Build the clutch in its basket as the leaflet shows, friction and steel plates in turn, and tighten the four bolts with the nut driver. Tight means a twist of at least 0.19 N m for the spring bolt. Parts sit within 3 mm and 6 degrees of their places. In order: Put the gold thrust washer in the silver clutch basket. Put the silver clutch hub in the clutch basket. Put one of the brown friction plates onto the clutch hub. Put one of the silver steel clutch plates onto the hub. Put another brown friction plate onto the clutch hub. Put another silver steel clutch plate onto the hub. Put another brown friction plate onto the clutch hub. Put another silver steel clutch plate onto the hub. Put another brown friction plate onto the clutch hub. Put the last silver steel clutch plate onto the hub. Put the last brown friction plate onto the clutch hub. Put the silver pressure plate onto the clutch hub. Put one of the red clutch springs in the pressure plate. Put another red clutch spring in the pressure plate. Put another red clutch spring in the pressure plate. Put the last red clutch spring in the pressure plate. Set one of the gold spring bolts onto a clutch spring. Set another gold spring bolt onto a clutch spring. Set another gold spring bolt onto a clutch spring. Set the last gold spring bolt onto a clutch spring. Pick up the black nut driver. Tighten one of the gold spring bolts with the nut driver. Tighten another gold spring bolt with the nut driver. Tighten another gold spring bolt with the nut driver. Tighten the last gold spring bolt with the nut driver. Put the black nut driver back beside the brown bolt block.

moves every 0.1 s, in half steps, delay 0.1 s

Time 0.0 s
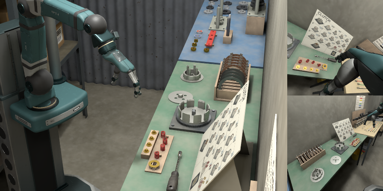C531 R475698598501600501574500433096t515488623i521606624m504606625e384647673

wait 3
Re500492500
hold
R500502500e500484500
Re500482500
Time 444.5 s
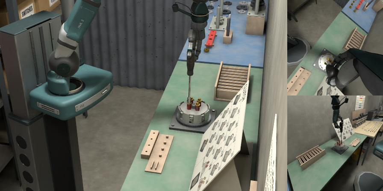C531 R536689641470580448540560569037t515521624i524571625m506574625e457614637

R505500488500618500500
R502500487500618500500
R498500486500618500500
R496500487500618500500
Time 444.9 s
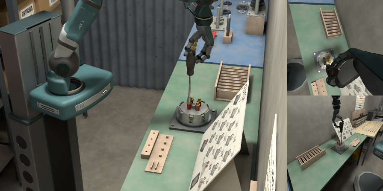C531 R537689640441580488579560515037t515521624i524571625m506574625e458614634

R495500489500616500500
R493500490501618502500
R491500490501618502500
R490500493501618502500
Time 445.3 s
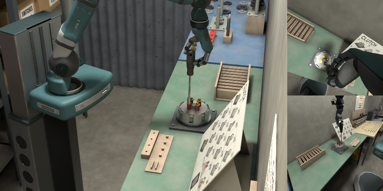C531 R536689639453580537563560451037t515521624i524571625m506574625e453612632

R488500495501616502500
R487500498501616502500
R486500502500618500500
R487500506500618500500
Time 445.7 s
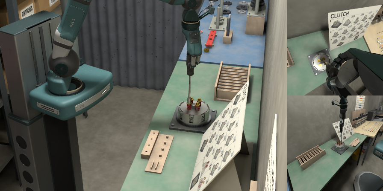C531 R536689639496580560505560420037t515520624i524571625m506574625e446609632

R490500507501618502500
R492500509501618502500
R493500512500618500500
R496500514500610500500
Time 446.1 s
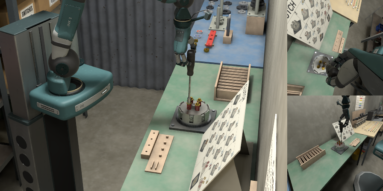C531 R535689639543580542443560444037t515520624i524571625m506574625e441607633

R498500509500570500500
R501500504500528500500
R502500499
hold
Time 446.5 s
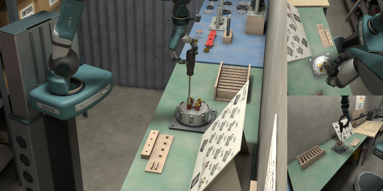C531 R534689640558580514422559481037t515520624i524571625m506574625e440607634

hold
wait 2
R502500501
hold
hold
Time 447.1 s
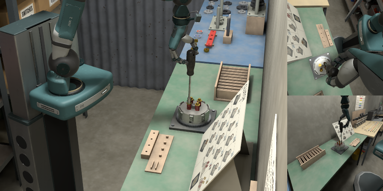C531 R535689640557581514422559481037t515520624i524571625m506574625e441607635

hold
R502498499t500505499i500498499m500496499
R502496499499498498500t500499500i500499500m500499500
R501496498499484498500t500498500i500502500m500502500
R501494496501466498500t500496500i500504500m500504500
R502494491501432498500t500493500i500509500m500508500
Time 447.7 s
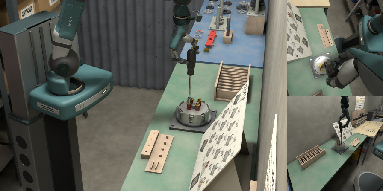C531 R535689640557580517423559477039t515519624i524573625m506574625e441607634

R505494490500402500500i500508500m500506500
R507496490500388500500t500496500m500503500
R510500493500386500500
R511500495500386500500
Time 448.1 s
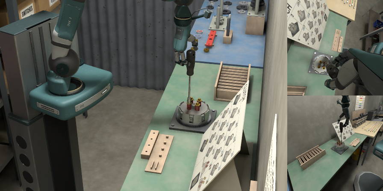C531 R535688639536580548451560437054t515513624i524581625m506581625e441608633

R512500497500384500500
R513500501499384498500
R511500503501384498500
R510500505500386500500
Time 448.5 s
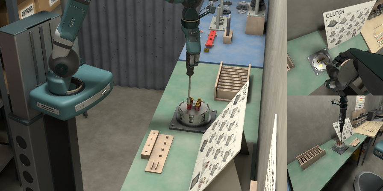C531 R536688639489580559514560421054t515512624i524582625m506581625e447609632

R510500507500386500500
R509500510500386500500
R505500511500384500500
R501500512500384500500
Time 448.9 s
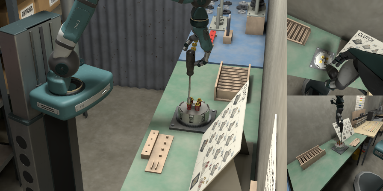C531 R537688640449580532567560457054t515512624i524582625m506581625e454613632

R501500512500384500500
R499500511500386500500
R495500512500386500500
R493500510500386500500
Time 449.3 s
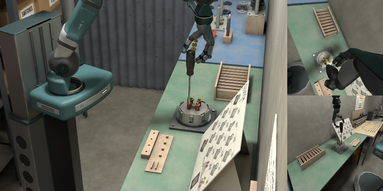C531 R537688640442580484577560522054t515512624i524582625m506581625e458614635

R490498509500384500500
R490498507500384500500
R489500505500384500500
R488500501500386500500
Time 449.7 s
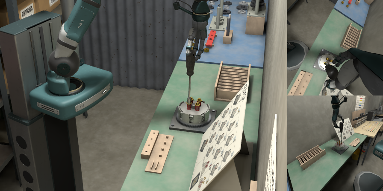C531 R536688641479580444528560575054t515512624i524582625m506581625e455613637

R487500499500386500500
R487500498500384500500
R488502495501384502500
R490502493501384502500
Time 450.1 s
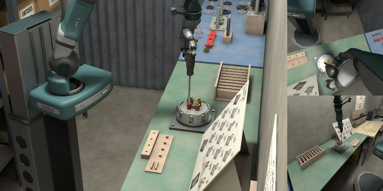C531 R535688641522580444472560575054t515512624i524582625m506581625e449611637

R491504490500386500500
R492504488500386500500
R495504489500392500500
R498502494501432502500
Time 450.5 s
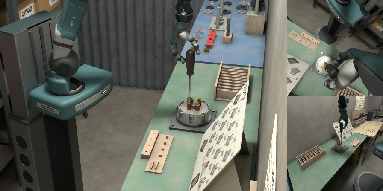C531 R535689640558580484423560521054t515512624i524582625m506581625e442608635

R501500498500474500500
hold
R500500500500500500500
Rt500506500i500495500m500495500
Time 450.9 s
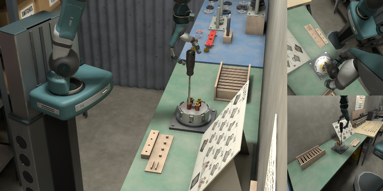C531 R535689640560580496420560505054t515512624i524582625m506581625e441608635

hold
Rt500506500i500495500m500495500
Rt500504500i500495500m500495500
Rt500503500i500495500m500495500
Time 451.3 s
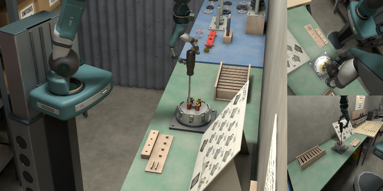C531 R535689640560580496420560505043t515518624i524577625m506576625e441608635

Rt500498500i499500500m500495500
Rt500501500i500499500m500499500
Rt501507499i500497499m500498499
Rt501513498i500494499m500496498
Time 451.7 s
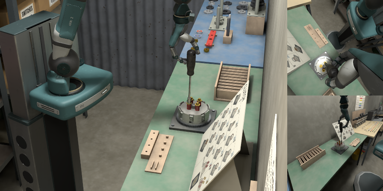C531 R535689640560580496420560505041t515518624i524575625m506574626e441608635

Rm500495498
R500500500500508500500t501511498i499494499m500493498
R501500504500548500500i499493499
R505500509500590500500
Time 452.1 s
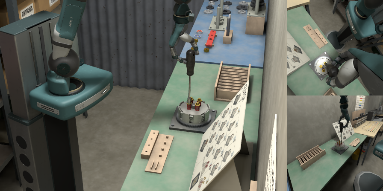C531 R535689640559580493420560509039t515520624i524574625m506574625e441608635

R508500512499612498500
R510502512499618498500
R510500507499618498500
R512500505499618498500
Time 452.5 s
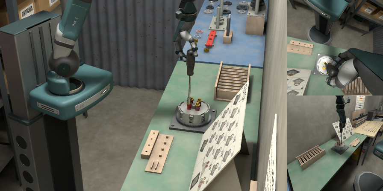C531 R535689641536580452451560563039t515520624i524574625m506574625e447609637

R513502502499618498500
R512502499499620498500
R511500495499618498500
R510500493500618500500
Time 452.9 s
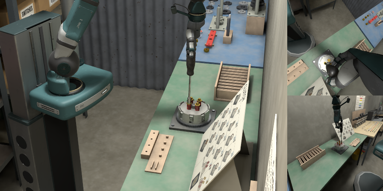C531 R536689641487580441516560578038t515520624i524574625m506573625e454613638

R510500491500618500500
R507500490500618500500
R505500488500618500500
R503500489500618500500
